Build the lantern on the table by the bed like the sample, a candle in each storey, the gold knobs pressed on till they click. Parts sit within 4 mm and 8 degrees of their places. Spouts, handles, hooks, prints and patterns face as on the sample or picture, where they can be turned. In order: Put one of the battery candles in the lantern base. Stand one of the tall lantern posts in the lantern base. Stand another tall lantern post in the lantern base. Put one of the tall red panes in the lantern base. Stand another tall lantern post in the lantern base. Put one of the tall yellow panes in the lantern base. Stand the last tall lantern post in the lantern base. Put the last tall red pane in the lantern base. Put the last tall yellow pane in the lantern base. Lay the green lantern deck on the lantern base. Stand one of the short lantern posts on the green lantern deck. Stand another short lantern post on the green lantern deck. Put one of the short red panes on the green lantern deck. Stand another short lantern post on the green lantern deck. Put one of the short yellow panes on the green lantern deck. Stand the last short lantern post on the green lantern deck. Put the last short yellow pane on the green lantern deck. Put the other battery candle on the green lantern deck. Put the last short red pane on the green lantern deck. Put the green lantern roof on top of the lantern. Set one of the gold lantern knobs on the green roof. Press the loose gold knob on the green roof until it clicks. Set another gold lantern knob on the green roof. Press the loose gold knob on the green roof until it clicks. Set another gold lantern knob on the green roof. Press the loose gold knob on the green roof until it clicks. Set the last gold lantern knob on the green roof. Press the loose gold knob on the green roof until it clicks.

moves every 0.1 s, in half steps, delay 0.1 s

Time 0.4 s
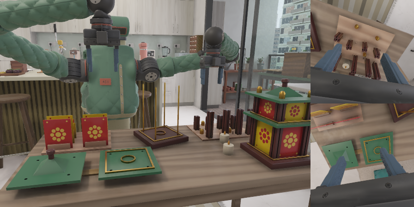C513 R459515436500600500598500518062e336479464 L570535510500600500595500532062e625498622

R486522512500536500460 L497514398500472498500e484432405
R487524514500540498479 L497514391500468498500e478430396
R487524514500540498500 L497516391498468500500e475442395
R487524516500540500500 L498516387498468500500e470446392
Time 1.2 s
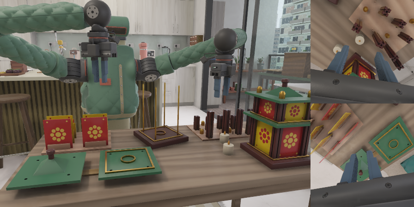C513 R454525441500600500593500462020e331478466 L569542464500600501571500570053e615479582

R487524514500540498500 L498524389498468500500
R487526516500540500500 L497534393498470500500
R487526516500540500500e497498503 L497556416500476498500e462508407
R487524516500538500500e497496503 L497584441500484498500e472520424
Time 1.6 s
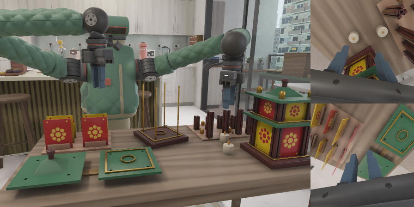C513 R452530443500600500578500437020e328478467 L569549442500600501555499583053e608480562

R487522516500538500500e494500501 L498596469498490499500e487534448
R487522516500540500500e496502501 L499598490e497538464
R487526516500540500500e496504501 L500580500e497534474
R487528514500540500500e496504501 L500554502e496524478
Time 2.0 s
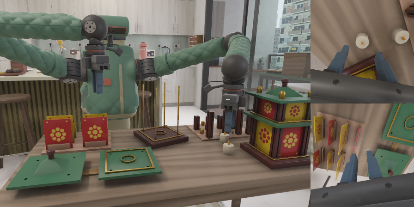C513 R450535446500600500557500418020e325477468 L569569438500600500551500586053e607486556

R487536514500540498500e498506499 L499530502
R487540514500538498500
R487552514500536500500
R489564513500532500500 L499500502
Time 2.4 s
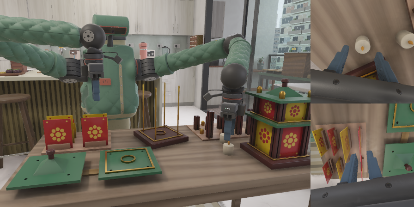C513 R448544449500600500531500405020e323479469 L569572438500600500551500586053e607487555

R492564508500524500500
R495548505500512500500
R496530501
hold
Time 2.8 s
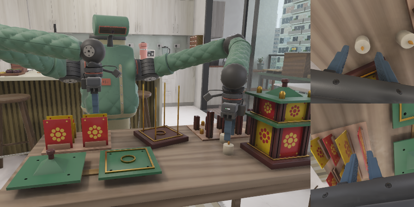C513 R447554450500600500520500402020e323483467 L569573438500600500551500586053e607487555

R499502502
hold
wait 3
R496502501 L497500503
hold
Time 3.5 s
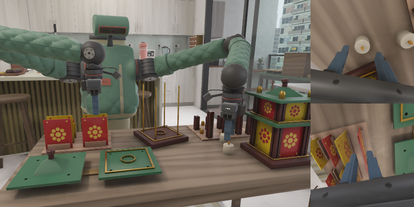C513 R447554450500600500520500402020e323483467 L569572438500600500551500586053e607487555

hold
L498502500
L498516500
L498530500
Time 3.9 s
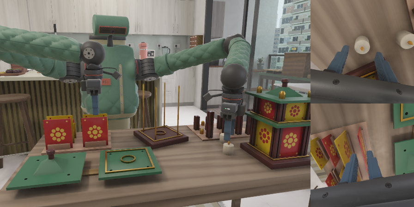C513 R447554450500600500520500402020e323483467 L569574438500600500551500586053e607488555

L499540502
L499542502
L498534500
L498522500
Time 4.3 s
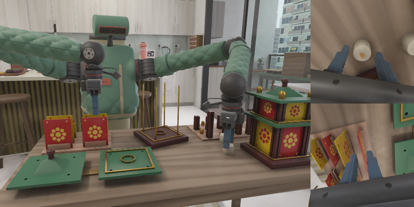C513 R447554450500600500520500402020e323483467 L569582438500600500551500586053e608492554

L499510502
hold
hold
hold
L498500500500500502460
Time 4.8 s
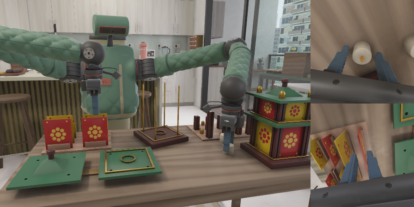C513 R447554450500600500520500402020e323483467 L569583438500600500551500586053e608492554

L498500500500500502460
L498500500500500500460
hold
L499498502500500500465
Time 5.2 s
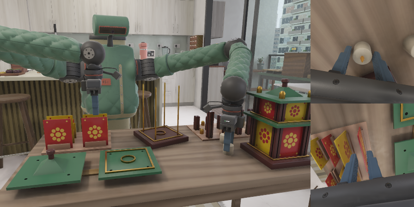C513 R447554450500600500520500402020e323483467 L569583438500600500552500586035e608493553

hold
L499496502
L496480501e491490490
L496456501e490480492
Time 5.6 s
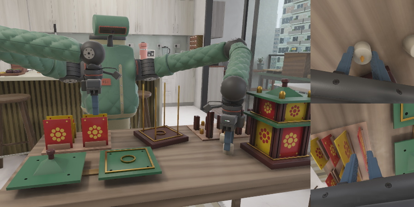C513 R447554450500600500520500402020e323483467 L569582438499600500552500586034e608492554

L493426504e489470499
R497500503e508496498 L487404507500502498500e491466504
L479394514500506498500e489460505
L471394518500508500500e489462505
